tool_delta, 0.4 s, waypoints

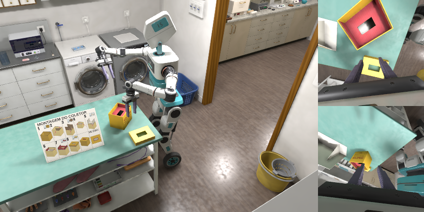R -418 1088 1810, 36 73 -58, 70 20 69, 50. L -205 1180 1431, -2 99 -12, 67 10 74, 60. Base. Camera 1348, 0 61 79, 100 -1 0

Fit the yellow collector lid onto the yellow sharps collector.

R500500500500500500500 L426504570497490531470 B500500500
